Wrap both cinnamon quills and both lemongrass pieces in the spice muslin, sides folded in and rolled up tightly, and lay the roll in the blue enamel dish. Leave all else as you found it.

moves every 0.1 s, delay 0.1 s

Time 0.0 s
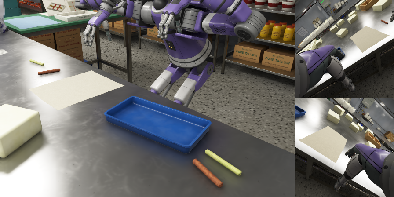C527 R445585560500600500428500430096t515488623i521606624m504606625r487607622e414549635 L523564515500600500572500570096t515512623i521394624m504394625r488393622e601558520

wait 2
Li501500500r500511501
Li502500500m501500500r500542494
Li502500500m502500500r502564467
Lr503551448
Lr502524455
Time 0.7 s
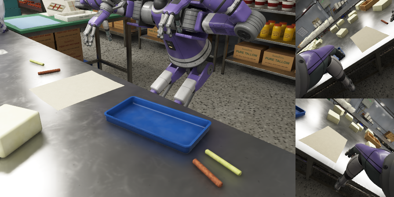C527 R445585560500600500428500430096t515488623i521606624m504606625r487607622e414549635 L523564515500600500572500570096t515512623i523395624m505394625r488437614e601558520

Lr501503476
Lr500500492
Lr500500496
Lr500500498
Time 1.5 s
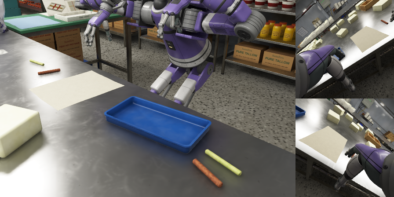C527 R445585560500600500428500430096t515488623i522605624m504606625r487578620e414549635 L523564515500600500572500570096t515512623i523394624m506394625r490460566e601558520

Ri501500500r502477457
Rr501496479
Rr500499493
Rr500500495
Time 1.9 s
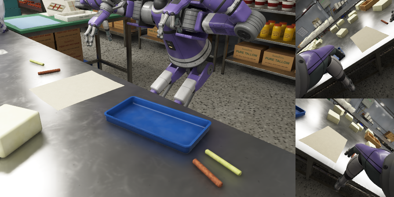C527 R445585560500600500428500430096t515488623i524605624m506606625r490540570e414549635 L523564515500600500572500570096t515512623i523394624m506394625r490460566e601558520

hold
R500501500 L500501500
Re500498501 Le503497502
Re500496501 Le505494504
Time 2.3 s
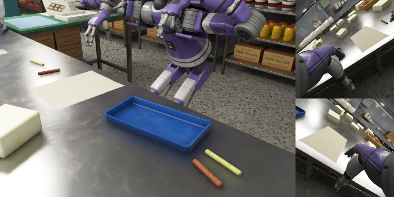C527 R445585560500600500428500430096t515488623i524605624m506606625r490540567e414549635 L523564515500600500572500570096t515512623i523394624m506394625r490460566e601558520

Re501495502 Le506492505
Re501495502 Le506492505
Re501494502 Le507491506
R500501500e501493502 Le508489506
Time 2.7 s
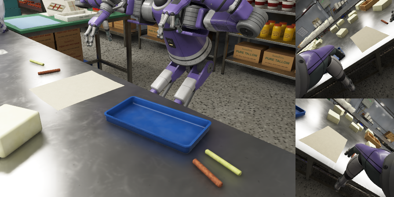C527 R445585560500600500428500430096t515488623i524605624m506606625r490540567e415547636 L523564515500600500572499570096t515512623i523394624m506394625r490460566e604554522

Re501492502 Le509487507
Re501491503 L500501500e509486507
Re501490503 Le509485508
Re501490503 Le509484508
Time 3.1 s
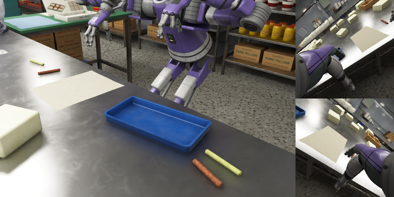C527 R445585560500600500428500430096t515488623i524605624m506606625r490540567e415544637 L523564515500600500572499570096t515512623i523394624m506394625r490460566e607550524

Re501490502 Le509483508
Re501490502 Le508483507
Re502490502 Le508483507
Re502489502 Le507483507
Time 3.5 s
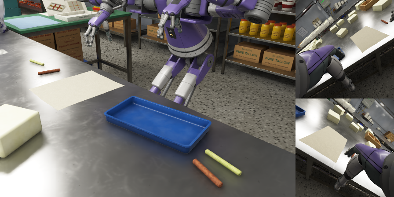C527 R445585560500600500428500430096t515488623i524605624m506606625r490540567e416540638 L523564515500600500572499570096t515512623i523394624m506394625r490460566e610544527

Re502489502 Le507482506
Re502489502 Le506481506
Re502489502 Le506480506
Re502488501 Le505479505
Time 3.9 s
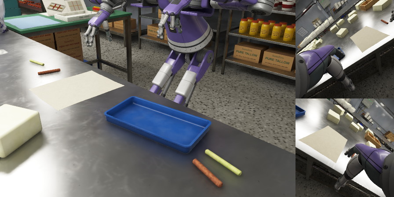C527 R445585560500600500428500430096t515488623i524605624m506606625r490540567e416535638 L523564515500600501572499570096t515512623i523394624m506394625r490460566e613536530

Re503489501 Le504481504
Re503489501 Le504481503
Re503487501 Le503480503
Re504487501 L500500500e503479503
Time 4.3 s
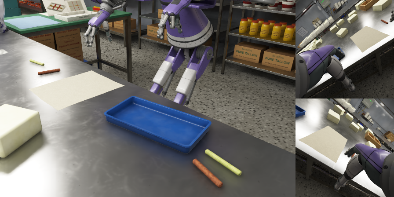C527 R445585560500600500428500430096t515488623i524605624m506606625r490540567e417531639 L523564515500600501572499570096t515512623i523394624m506394625r490460566e615528532

Re504487501 Le502479502
Re504487501 Le502481502
R500500500e504489501 Le501484501
Re503491501 Le501487501
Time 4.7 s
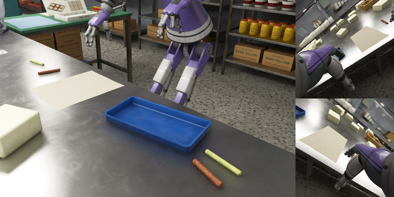C527 R445585560500600500428500430096t515488623i524605624m506606625r490540567e419525639 L523564515500600501572499570096t515512623i523394624m506394625r490460566e616520533

R500499500e503493501 L500499500e500489500
Re502494501 L500499500e500491500
R500498500e502494501 Le500492500
Re502496500 L500499500
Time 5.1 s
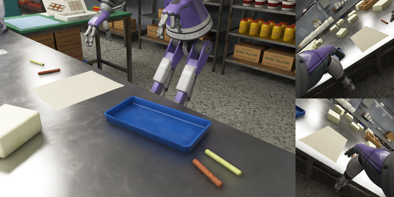C527 R445585560500600500428500430096t515488623i524605624m506606625r490540567e420522639 L523564515500600501571499570096t515512623i523394624m506394625r490460566e616515533

hold
hold
hold
hold
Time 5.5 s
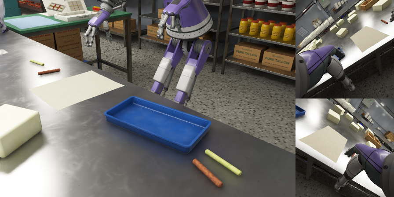C527 R445585560500600500428500430096t515488623i524605624m506606625r490540567e421521639 L523564515500600501572499570096t515512623i523394624m506394625r490460566e616514533

R506500495t500503501i500494501m500497500 L498505495500502500500t500497501i501506501m500503500
R513503490499501501500t500508501i500489501m500492500 L495512490500505500500t500492501i501511501m500508500
R525507482499503501500t500512501i500486501m500488500 L491524481500508500500t500488501i500514501m500512500
R534509476499504502500t500512500i500488500m500488500e518511458 L488532474499511501500t500488500i500512500m500512500
R541511471499504502500t500511500i500489500m500488500e525512451 L486538469499513501500t500489500i500511500m500512500
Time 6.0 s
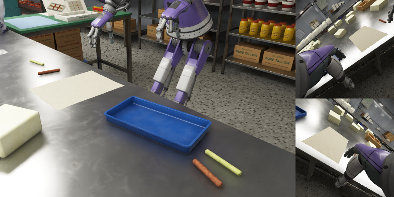C527 R450587557499600499427499432086t515496624i524594626m506599625r490540567e423523633 L521569512500600501576499565086t515504624i524406626m506401625r490460566e615514531

R543512470498504502500t500512500i500489500m500488500e530514452 L485539468499514501500t500488500i500511500m500512500
R545513469498505502500t500514500i500489500m500488500e535516453 L485539469499514500500t500486500i500512500m500512500
R544513469498505502500t500512500i500488500m500488500e538516456 L486537471499513500500t500488500i500512500m500512500
R541512471498504502500t500511500i500495500m500488500e539514461 L490527478499509501500t500489500i500505500m500512500
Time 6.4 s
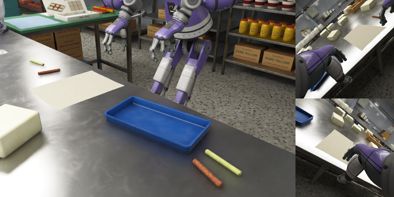C527 R467592544497600498423496436056t515510624i524580626m506583625r490540567e435529613 L515585499500600500587500550056t515490624i524420626m506417625r490460566e607517526

R539511473498503502500t500508500i500494500m500495500e539519469 L493517486499506501500t500492500i500505500m500505500
R530507480498503501500t500502500m500495500e532522481 L497507494t500498500m500505500
R520505487499502501500t500503500e523521490 Lt500497500
R510503493t500505499i500496499m500495499r500500499e512513496 Lt500495499i500504499m500505499r500500499
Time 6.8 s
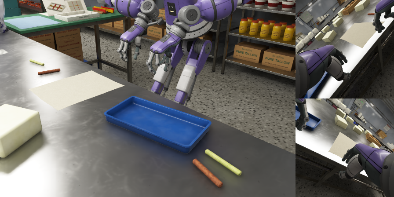C527 R483596533494600496420493441036t515521624i524572626m506573625r490540566e450536601 L512593492500600499591501541037t515479624i524428626m506427625r490460566e601520522

Rt500501500i500500499m500499500 L500499500t500499500i500501500m500501500r500499500
Rt499500500i500501500 Lt499500500r500500501
Rt500499500 Lt500501500r500500501
Li500499500
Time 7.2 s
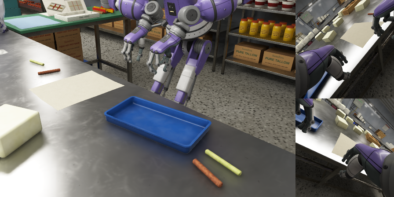C527 R485597532493600496419492441033t515523624i524571625m506571625r490540566e453540599 L511593492499600499591501541032t515477624i524430626m506429625r490460566e601520522

B500501500
B501503500
B502506500
B504509500
B505511500
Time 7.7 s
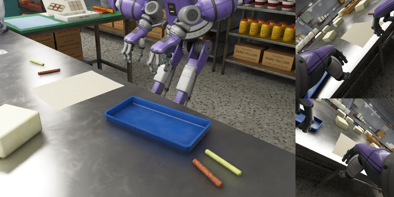C527 R486597531493600495419492441033t515523624i524571625m506571625r490540566e454540598 L512593491499600499591501541033t515477624i524429625m506429625r490460566e602520521

B505513500
B505515500
B506518500
B508521500
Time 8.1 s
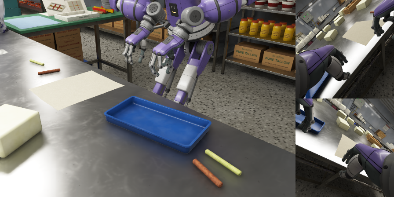C527 R488597525493600495419492441033t515523624i524571625m506571625r490540566e457540591 L515593486499600499591501541033t515477624i524429625m506429625r490460566e605520514

B509522500
B510524500
B510526500
B511528500
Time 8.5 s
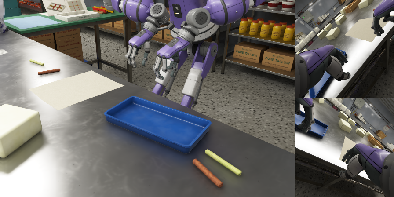C527 R491597517493600495419492441033t515523624i524571625m506571625r490540566e460540584 L518593477499600499591501541033t515477624i524429625m506429625r490460566e608520507

B511531499
B512533499
B513533500
B514535500
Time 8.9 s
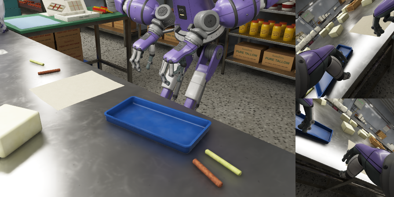C527 R497597505493600496419492441033t515523624i524571625m506571625r490540566e465540573 L523593465499600499591501541033t515477624i524429625m506429625r490460566e613520495

B514536500
B514538500
B515539500
B515540500
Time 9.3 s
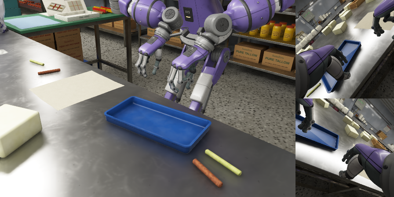C527 R503597490493600495419492441033t515523624i524571625m506571625r490540566e471540558 L529593451499600499591501541033t515477624i524429625m506429625r490460566e619520481

B516541500
B516542500
B516542499
B516542499
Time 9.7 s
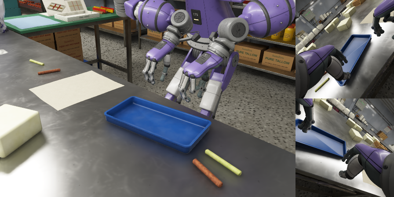C527 R510597474493600496419492441033t515523624i524571625m506571625r490540566e478540542 L536593434499600499591501541033t515477624i524429625m506429625r490460566e626520464

B516543500
B516543500
B517544500
B516542500
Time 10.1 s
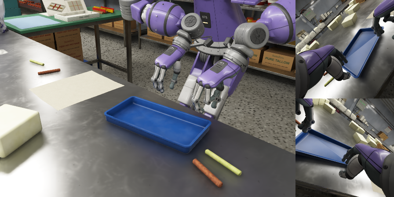C527 R517597457493600495419492441033t515523624i524571625m506571625r490540566e486540525 L544593417499600499591501541033t515477624i524429625m506429625r490460566e633520447

B516542500
B516541500
B516541500
B516541500
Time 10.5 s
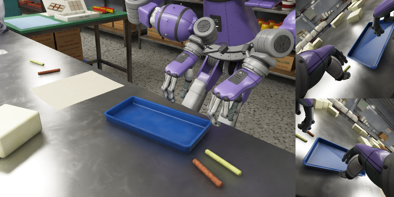C527 R525597438493600496419492442033t515523624i524571625m506571625r490540566e495540503 L552593398499600499591501541033t515477624i524429625m506429625r490460566e642520426

B515541499
B515539499
B514538500
B514537500
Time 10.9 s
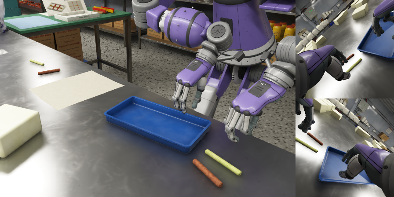C527 R532597422493600496419492442033t515523624i524571625m506571625r490540566e501540487 L558593382499600499591501541033t515477624i524429625m506429625r490460566e649520410

B513534500
B513533500
B512532500
B512530500
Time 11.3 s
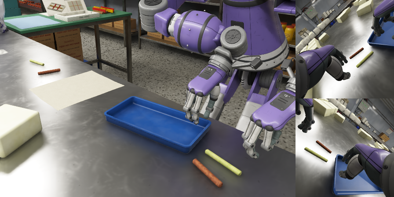C527 R538597409493600496419492442033t515523624i524571625m506571625r490540566e506540477 L564593370499600499591501541033t515477624i524429625m506429625r490460566e654520399

B511528500
B510526500
B509525500
B508522500
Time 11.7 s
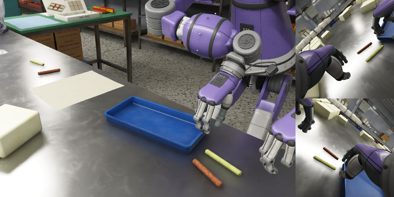C527 R542597397493600496419492442033t515523624i524571625m506571625r490540566e511540465 L569593358499600499591501541033t515477624i524429625m506429625r490460566e659520388

B508520500
B507518500
B506516500
B505513500
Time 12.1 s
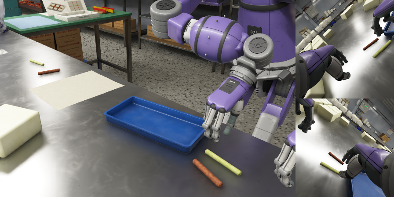C527 R546597389493600496419492442033t515523624i524571625m506571625r490540566e514540457 L572593349499600499591501541033t515477624i524429625m506429625r490460566e662520379

B504511500
B503509500
B502506499
hold
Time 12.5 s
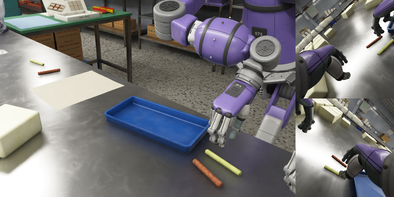C527 R548597384493600496419492442033t515523624i524571625m506571625r490540566e517540452 L575593344499600499591501541033t515477624i524429625m506429625r490460566e664520374

hold
hold
R499508501501499499500e500510504
R499517500502499497500e501520509
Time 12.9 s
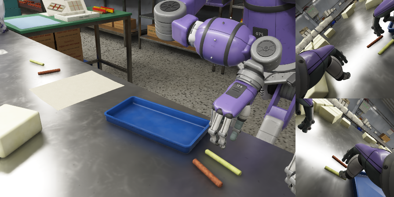C527 R548597384493600495419492442033t515523624i524571625m506571625r490540566e517541452 L574593344499600499591501541033t515477624i524429625m506429625r490460566e664520374

R498527501503498496500e504530513
R498530501502498496500e506531515
R499528502e506527513
R499517501501499499500e505517508
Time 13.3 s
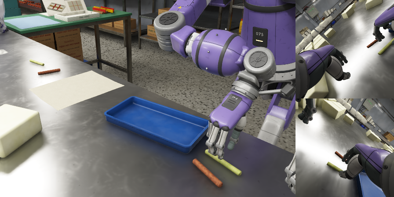C527 R548606384498600499420498440033t515523624i524571625m506571625r490540566e518550456 L574593344499600499591501541033t515477624i524429625m506429625r490460566e664520374

R500508500
R500503500500500500500
hold
R500500500
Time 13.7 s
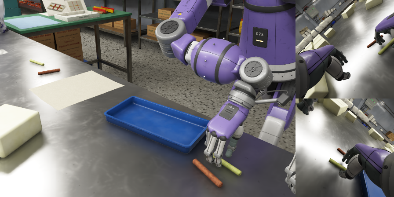C527 R548611385499600500421499439033t515523624i524571625m506571625r490540566e520555458 L574593344499600499591501541033t515477624i524429625m506429625r490460566e664520374

hold
R500502500
R500504500
R500506500
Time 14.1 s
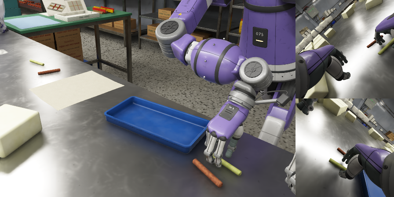C527 R548611385499600500421499439033t515523624i524571625m506571625r490540566e520555458 L574593344499600499591501541033t515477624i524429625m506429625r490460566e664520374

R500506500
R500506500
R500506500e503506503
R500500500e500500500
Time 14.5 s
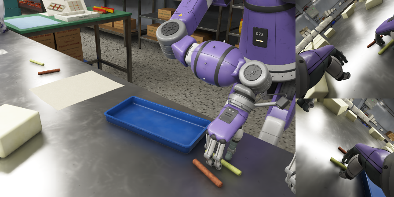C527 R548613385499600499421499439033t515523624i524571625m506571625r490540566e520556459 L574593344499600499591501541033t515477624i524429625m506429625r490460566e664520374

Rt501500501
hold
hold
hold
Rt500499500
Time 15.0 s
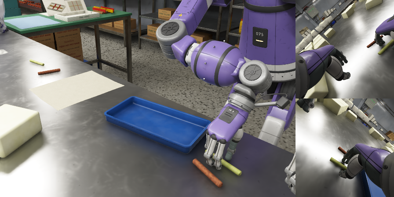C527 R548613385499600500421499439033t515523625i524571625m506571625r490540566e520556459 L574593344499600499591501541033t515477624i524429625m506429625r490460566e664520374

Rt500505500i500495500m500495500
hold
Rt500506500i500495500m500495500
Rt500506500i500495500m500495500
Rt500506500i500495500m500495500
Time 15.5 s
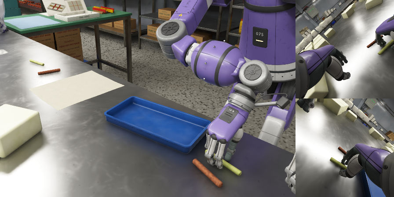C527 R548613385499600500421499439024t515527625i524566625m506566625r490540566e520556459 L574593344499600499591501541033t515477624i524429625m506429625r490460566e664520374

Rt500506500i500495500m500495500
Rt500506500i500494500m500495500
Rt500507500i500495500m500495500
Rt500507499i500494500m500495500
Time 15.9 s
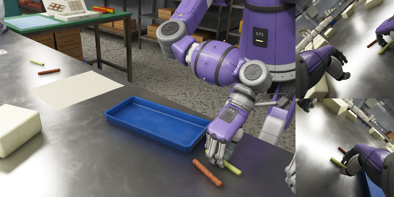C527 R548613385499600500421499439013t515532625i524560626m506560626r490540566e520556459 L574593344499600499591501541033t515477624i524429625m506429625r490460566e664520374

Rt500505498i500498499m500499499
Rt501509497i499496498m500497498
Rt501513496i499495498m500496497r500500497
Rt502515496i499494498m500494498
